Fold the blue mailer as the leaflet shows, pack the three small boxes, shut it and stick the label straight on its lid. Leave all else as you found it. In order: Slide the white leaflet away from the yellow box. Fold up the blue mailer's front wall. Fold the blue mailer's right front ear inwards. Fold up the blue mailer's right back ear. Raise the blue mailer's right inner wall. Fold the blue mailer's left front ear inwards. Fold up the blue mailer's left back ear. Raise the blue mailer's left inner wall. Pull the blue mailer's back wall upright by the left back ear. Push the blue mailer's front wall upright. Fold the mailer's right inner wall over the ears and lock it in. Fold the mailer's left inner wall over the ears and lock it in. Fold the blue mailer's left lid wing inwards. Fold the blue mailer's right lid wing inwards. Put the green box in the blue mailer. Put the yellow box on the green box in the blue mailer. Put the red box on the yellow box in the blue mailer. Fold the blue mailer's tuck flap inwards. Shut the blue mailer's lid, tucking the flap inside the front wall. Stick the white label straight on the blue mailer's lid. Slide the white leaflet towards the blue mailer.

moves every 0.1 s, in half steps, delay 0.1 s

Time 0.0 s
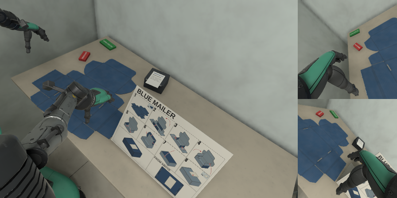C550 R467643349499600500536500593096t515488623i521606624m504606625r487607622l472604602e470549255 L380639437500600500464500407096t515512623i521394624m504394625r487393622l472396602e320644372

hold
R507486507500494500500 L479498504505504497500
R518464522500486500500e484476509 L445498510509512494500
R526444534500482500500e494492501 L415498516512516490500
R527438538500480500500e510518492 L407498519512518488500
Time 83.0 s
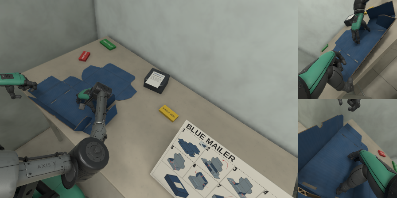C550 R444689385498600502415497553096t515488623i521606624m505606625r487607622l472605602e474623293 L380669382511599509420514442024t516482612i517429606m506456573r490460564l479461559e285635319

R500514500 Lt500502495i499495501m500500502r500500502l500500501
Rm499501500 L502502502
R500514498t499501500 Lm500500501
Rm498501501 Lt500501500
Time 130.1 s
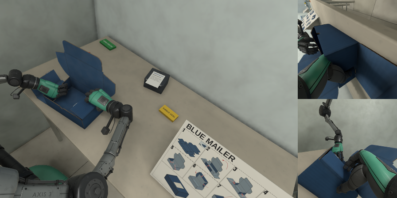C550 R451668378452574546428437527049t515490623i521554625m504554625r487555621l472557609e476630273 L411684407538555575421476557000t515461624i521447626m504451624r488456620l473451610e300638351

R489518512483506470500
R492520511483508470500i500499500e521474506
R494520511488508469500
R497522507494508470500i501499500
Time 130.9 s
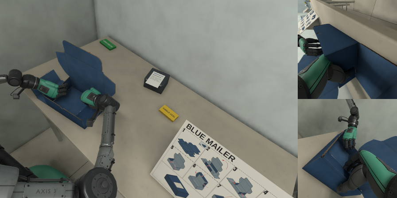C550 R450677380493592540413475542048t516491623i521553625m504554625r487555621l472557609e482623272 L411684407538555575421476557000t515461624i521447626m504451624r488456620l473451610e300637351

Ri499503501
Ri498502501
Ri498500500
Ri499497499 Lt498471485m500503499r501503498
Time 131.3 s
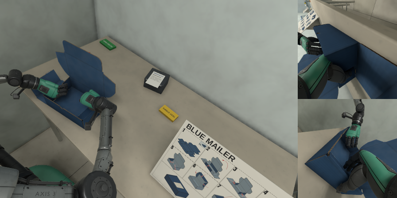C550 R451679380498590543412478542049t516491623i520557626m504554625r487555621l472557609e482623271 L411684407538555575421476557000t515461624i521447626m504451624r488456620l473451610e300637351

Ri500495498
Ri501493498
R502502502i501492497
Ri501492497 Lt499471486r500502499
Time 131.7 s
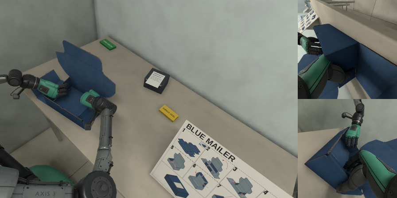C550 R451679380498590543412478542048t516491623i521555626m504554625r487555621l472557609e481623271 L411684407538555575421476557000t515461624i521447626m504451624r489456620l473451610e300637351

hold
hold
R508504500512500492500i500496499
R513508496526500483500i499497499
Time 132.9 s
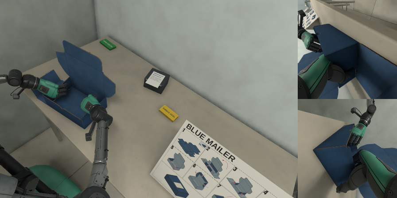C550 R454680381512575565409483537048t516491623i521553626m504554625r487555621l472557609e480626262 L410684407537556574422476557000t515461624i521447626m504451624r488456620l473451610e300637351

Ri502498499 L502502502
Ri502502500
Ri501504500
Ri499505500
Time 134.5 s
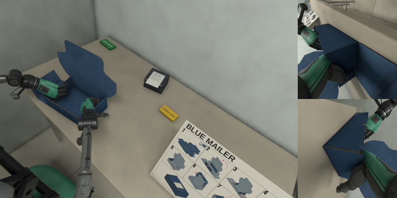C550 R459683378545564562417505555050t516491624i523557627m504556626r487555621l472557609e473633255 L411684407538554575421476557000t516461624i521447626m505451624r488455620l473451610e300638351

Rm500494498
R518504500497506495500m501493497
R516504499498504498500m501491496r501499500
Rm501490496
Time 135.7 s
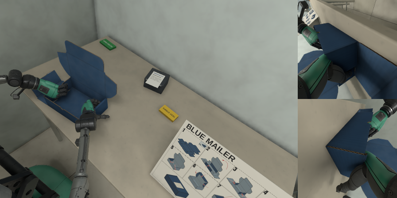C550 R460685378548564560419506558047t517492624i523554626m503556626r486556622l472557609e469636255 L411684407537555575421476556000t516461624i521447626m505451624r488455621l473451610e301638350

R517540497498500500500m501500501r501500500
R517540497m501498499r501499500
R515542497500498498500
R515542499503498496500
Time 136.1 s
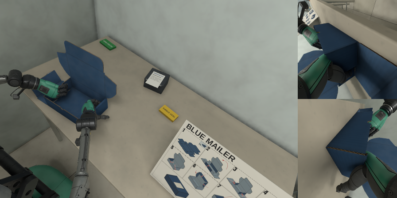C550 R460686378547566559419506558047t517492624i523553626m504555626r487555622l472557609e470635256 L411684407537555575421476556000t516461624i521447626m505451624r488455621l473451610e301638350

Rm499499499
hold
hold
R510526502508490500500i500497499
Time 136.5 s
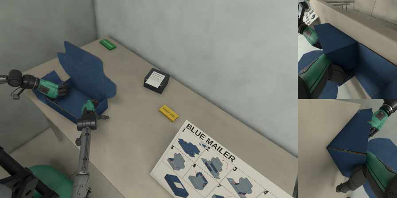C550 R460686378546567559418506557046t517492623i522553626m503555625r487555622l472557609e470635256 L411684407537555575421476556000t516461624i521447626m505451624r488455621l473451610e301638350

R503516505513482507500i500499500m501500500
R498504508517478509500t500499500i500502500m501501500r500501500l500501500e551454510
R496496509518478512500t500498500i500504500m500503500r500502500l500502500
R495488507516478513500t500497500i500504500m500503500r500503500l500503500e555440521
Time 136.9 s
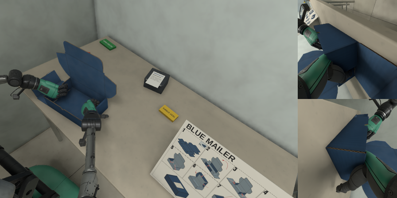C550 R458686379534566567412497548049t516491623i522553625m504556625r487556622l472558609e478628258 L411684407537555575421476556000t516461624i521447626m505451623r488455620l473451610e301638350

R495478507511480514500t500497499i500504500m500504500r500504500l500504500
R489464502504488513500t500495499i500512500m500512500r501508499l500508500e536452513
R486450499493498513500t499498499i500522500m500518500r500520500l499517501e529456508
R485444495484506511500t499499500i499527500m500528500r500524500l498527500e522462502
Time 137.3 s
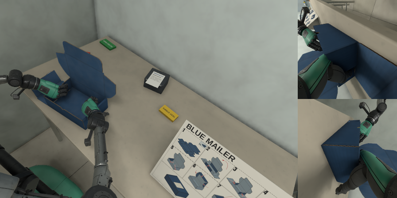C550 R457681379524566571410489541062t516487623i522562625m504565625r488563622l472565609e485620261 L411685407537555575421476557000t516461624i521447626m505451623r488455620l473451610e301638350

R487444493477510512500t499501501i499526500m500521501r500527500l499524498
R491446494476512510500i499518500m500517500l501514497
R493450495474512509500r500510499l502507497
R488462500471512511500
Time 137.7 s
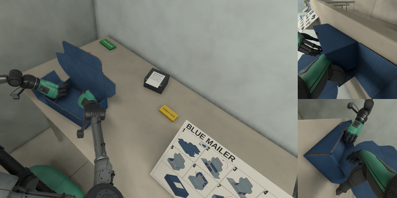C550 R455671377523578558413490549090t515487623i521593626m504592626r487593622l471592608e488615261 L411685407537555575421476557000t516461624i521447626m505451623r488455620l473451610e301638350

R483474505469508514500r500501500
R475490512466506516500l500502500
R473496515466504518500
R470502517464504519500t500502501
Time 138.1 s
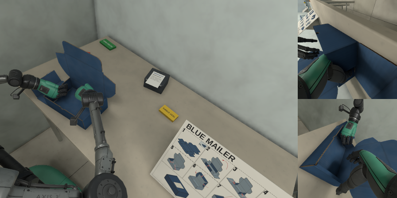C550 R451666377518591538417493555092t515488623i521594626m504594625r487595622l472596607e488614267 L411685407537555575421476557000t516461624i521447626m505451623r488455620l473451610e301638350

R472502517464502519500t500503501
R470502517466502518500t500504501
R470504517466502518500t500504501
R475512515468502516500t500504501
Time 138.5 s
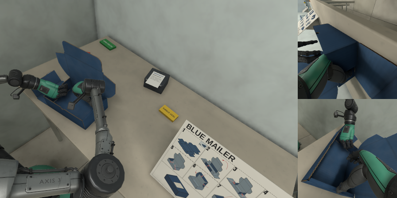C550 R445667379506599515419496558088t515491624i521594626m504594625r487595622l472596607e486615279 L411685407537555575421476557000t516461624i521447626m505451623r488455620l473451610e301638350

R481520515475502513500t500504500
R488536510482502509500t500504500
R492548509489502504500t500504500
R498558508t500503500
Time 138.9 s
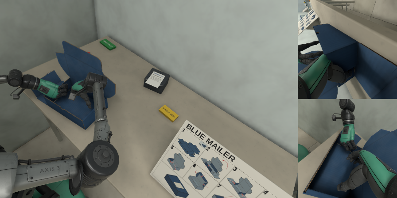C550 R441674381498600497420500560082t515497625i521594626m504594625r487595622l472596607e480617289 L411685407537555575421476557000t516461624i521447626m505451623r488455620l473451610e301638350

R502562509
R506562511
R507556516
R508542514
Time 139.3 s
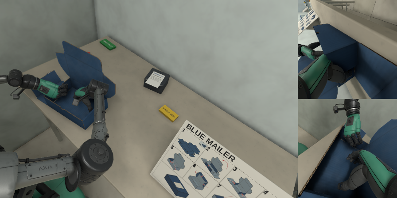C550 R442685383498600497420500560080t515499625i521594626m504594625r487595622l472596607e476621292 L411685407537555575421476557000t516461624i521447626m505451623r488455620l473451610e301638350

R504532509
R501524504
R502524500
R502524498m499502501e499500504
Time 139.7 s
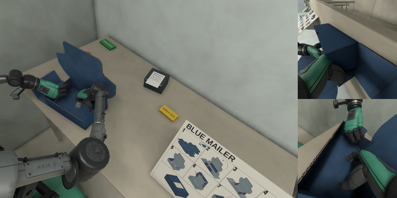C550 R442688384497600498420499560080t515499624i521594626m505592624r487595622l472596607e474622293 L411685407537555575421476557000t516461624i521447626m505451623r488455620l473451610e301638350

R504524499m498503501
R504524499496500499500m498504502
Rt499502500m498505502
Rt499503500m498506502
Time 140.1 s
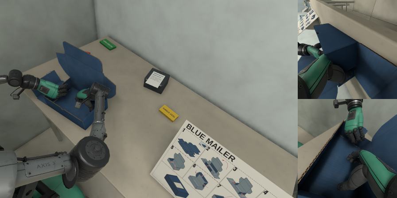C550 R442689384497600499419499559080t516497624i521594626m505591624r487595622l472596607e474622293 L411685407537555575421476557000t516461624i521447626m505451623r488455620l473451610e301638351

Rm498507502 Lt501482493i499511496m500503499
Rm497507502 L496516501502502498500t500498500i500501500m500501500r500501500
Rt498504501m497508503 L498514502498502500500t500501500i500499500m500499500r500499500l500499500
R504524499 L500510502496500501500t500501500i500499500m500498500r500498500l500498500
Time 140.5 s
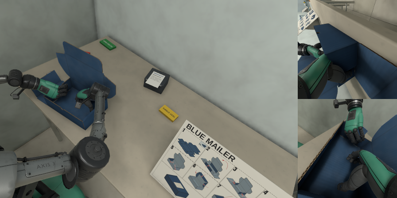C550 R442689384497600499419498559080t516498624i521594626m505592624r487595622l472596607e474622293 L411685406536556574421476557000t516463624i521446626m505450624r488455621l473451610e301638351

Rm497509503 L499506504491500502500t500501499i500497500m500497500r500497500l500497500
Rt498504500m497510502 L501498506487500502500t501501499m500497500r500496500l500497500
Rt498504500 L500490508485500501500t500507500i500489500m500491501r500490500l500491500
Rt498504500m497511501 L501482506481498502500t500513500i500486500m500485501r499480501l499482500
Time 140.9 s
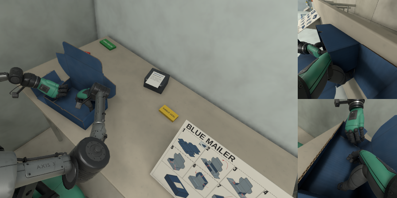C550 R442688384497600499419498559080t515498624i521594626m505592625r487595622l472596607e475622293 L411684406535562570422479558005t516465624i521443626m505447624r488451620l473448610e301637352

L501474504475496503500t499516500i500486499m499487500r500477501l500482500
Rm496512501 L500466502469494502500t499517500i500484499m499486500r500478501l500480500
Rt498504501 L498460498465494501500t500517500i500483499m499481501r500480500l499481500
L499454496461492501500t500518500i500482500m500479501r500485501l500483499
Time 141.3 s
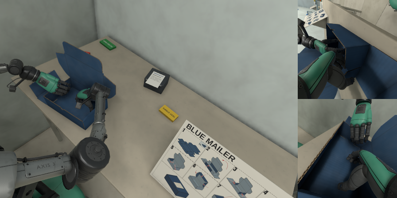C550 R442688384497600499420498559081t515499624i521594626m503595625r487595622l472596607e475622293 L410678405532576556420490559049t515487624i521420625m504425625r487421622l472420610e302635357

L496450497461490501500t500517500i500483500m500479500r500483500l501485497
Rt498503500m499506500l500501500 L492452500461490501500t500515500i500483500m500481500r500485499l501487495
Rt499508500i500497500m501499500l501500500 L480456510462494499500t500514499m500483500r500483499l501489495e500492512
Rt500516501i499493501m502495500l500499500 L463462523464498495500i500493499m500490500l500491495
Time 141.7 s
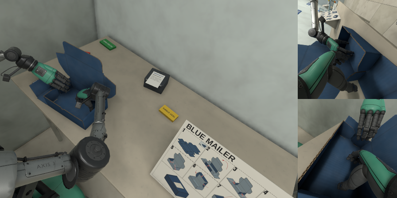C550 R442688385497600499420498560082t516499625i521594626m502598625r487595622l472597606e475622293 L408669403530587539417503556091t515506624i521399626m504401626r487402622l472403606e303633360

Rt500521501i499490501m501492501 L448468535467504492500i500497499
Rt499517501i500494500m501493501 L441470543469506490500
Rt499512501i500497500m500495501 L438470547469508490500l500500501
Rt499506500i500501500 L436472549469508490500
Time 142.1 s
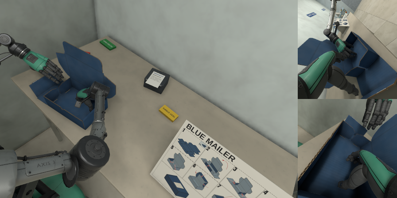C550 R442688385498600498420499560074t516504625i521588626m504597625r487595622l473592608e474622294 L398663409536592518419521556096t515512623i521396625m504394625r487394621l472396602e301630363

Rt499503500i500502500 L448476539475508491500l499500500
Rt499500500i500503500 L473488521485504495500l499499499
Rt499499500i500504500m500497501 L494498509
Rt499498500
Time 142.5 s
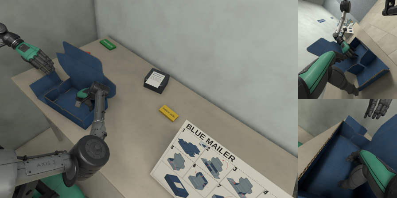C550 R442688385498600498420499560074t516504625i521590626m503596625r487595622l473592608e474622294 L389659414541591502423533555096t515512623i521396625m504394625r487394621l472399604e301627366

Rt499498500i500503500
Rt499498500
hold
Rt499498500 L504502501
Rt499497500i500501500m501499501 L506500499
hold
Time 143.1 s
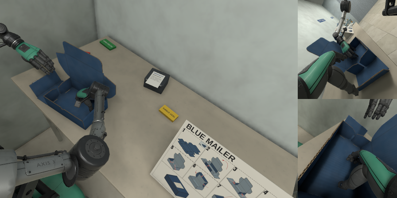C550 R442688385498600498420499560076t516503625i521593626m503595625r487595622l473592608e474622294 L389659414541591503423533555096t515512623i521396625m504394625r487394621l472399604e301627366

hold
Rt499500500i500499500m500498501 L502502500
Rt499502500i500498500
hold
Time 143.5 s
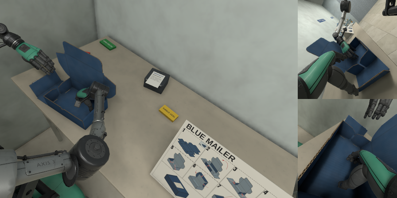C550 R442688385498600498420499560076t516503625i521592626m504595625r487595622l473592608e474622294 L389659414541591503423533555096t515512623i521396625m504394625r487394621l472399604e301627366

L501506504498500498500
Rt499500500 L501514504496502497500
R506528491t499499500i500501500 L501518504495502495500
Rt499498500m501498501 L501518504493502495500
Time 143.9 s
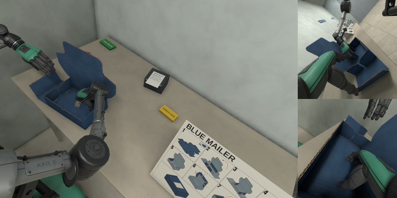C550 R442688385498600498420499560075t516503625i521592626m503595625r487595622l473592608e474622294 L389660414542591501424535555096t515512623i521396625m504394625r487394621l472399604e301628365

L501516506493500495500
L501518506493500497500
Rt499498500 L501520504493502495500
Ri500501500 L504526503493502495500
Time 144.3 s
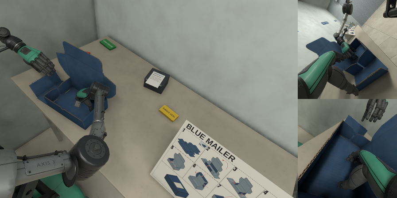C550 R442688385498600498420499560076t516503625i521592626m504595625r487595622l473592608e474622294 L389663414546589496426540554096t515512623i521396625m504394625r487394621l472399604e303629365

Rt499497500 L506544501494502491500
Rm500499501 L511564496491504486500
Rt499498500 L514566492489504484500
Rt499500500i500499500 L518552493489504484500
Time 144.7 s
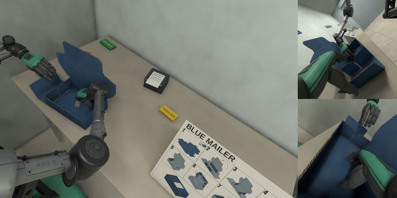C550 R442688385498600498420499560076t516503625i521593626m503595625r487595622l473592608e474622294 L391673413553584490431549553096t515512623i521396625m504394625r487394621l472399604e308632364

Rt500502500i500498500m501498501 L518538493491504486500
L518528493492504488500
Rt500501500i500499500 L518520491494502491500
Rt499500500i500500499m500498501 L520512492497500493500
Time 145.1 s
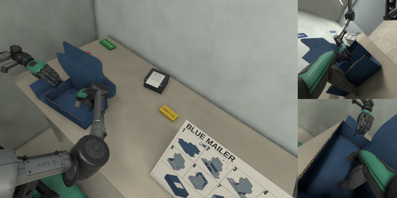C550 R442688385498600498420499560076t516503625i521592626m504595624r487595622l473593608e474622294 L394680411561578483438559551096t515512623i521396625m504394625r487394621l472399604e316635364

Rt499499500 L520508490499500496500
Rt499498500i500501500 L520504490498500498500
Rm501499501 L516496493493502493500
Ri500501500 L509486498489504484500t502498501
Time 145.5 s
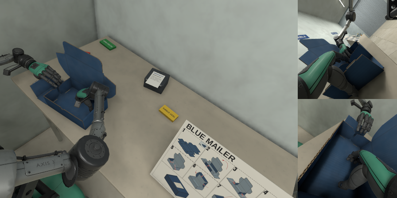C550 R442688385498600498420499560076t515503625i521593626m503595624r487595622l473593608e474622294 L397680409564575482440563550096t513516621i521396625m504394625r487394621l472399604e318636363

Rt500498500 L502474500485506475500t502495502
L500466502483508472500t502493503
Rt499498500 L502464500483508472500t502491504
L506466499483508472500t502489504
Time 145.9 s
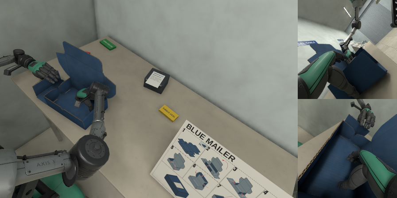C550 R442688385498600498420499560076t516503625i521593625m504595624r487595622l473593608e474622294 L397674409573563473453575546096t515519620i521396625m504394625r487394621l472399604e321635365

L511468494485506475500t501487505
L518468491488506479500t501486505
L527472487491504486500t501485505
L534476484t501485505
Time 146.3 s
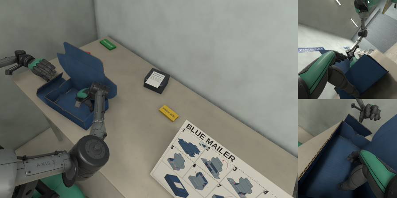C550 R442689385498600499420499560078t515499624i521593625m504591624r487595622l473593608e474622294 L398667408580549466466584542096t516517621i521396625m504394625r487394621l472399604e326635367

L529488485
Rt500502500 L520498490497502495500t501487504
hold
hold
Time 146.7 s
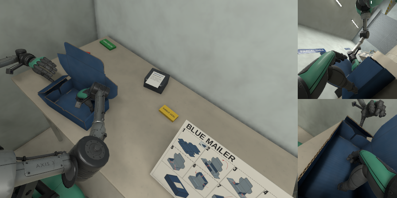C550 R442689385498600499420499560079t515498624i521592625m504590624r487595622l473593608e474622293 L401663407581548465467585541096t514506625i521396625m504394625r487394621l472399604e326636365

Lt503499501
Lt503503500
L516504493499500504500t504506499
L522496490502498511500t504508498e482506490
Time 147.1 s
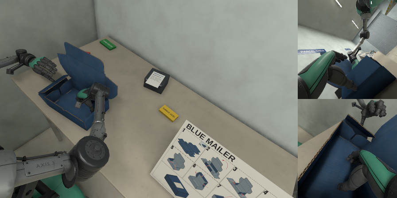C550 R442689385498600499420499560079t515498624i521592625m504590624r487595622l473593608e474622293 L401663406581548466467585541092t514502626i521396625m504394625r487394621l472399604e325636365

L518494491507498516500t504509498
L504498499509496518500t503508498
L488512510512494523500
L474528519512494525500l500497498
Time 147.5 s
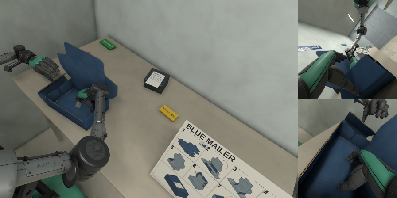C550 R442689385498600499420499560079t515498624i521593625m504590624r487595622l473593608e474622293 L402662406575559471456578545096t517514623i521396625m504394625r487394621l472399604e321636363

L474544519512494523500
L479556516510496520500t499499500
L492558509509496516500t498499501
L504552503508496514500
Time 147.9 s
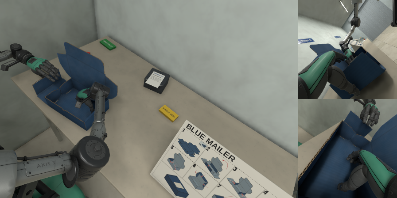C550 R442689385498600499420499560079t515498624i521593625m504590624r487595622l473593608e474622293 L397672409566572479443566549096t517513623i521396625m504394625r487394621l473399604e316635364

L520532492505498505500
L532506484498500498500t499499501
L534480482492504488500
L525462487488506479500
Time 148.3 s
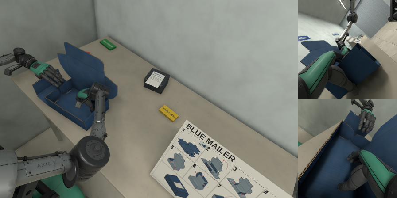C550 R442689385498600499420499560079t515498624i521593625m504590624r487595622l473593608e474622293 L402675407565573480443565550096t515515622i521396625m504394625r487394621l473399604e319637362

L520458490483508470500
L518464493480508468500t500495502
L518470493480508468500
L520474494482508468500t500495502
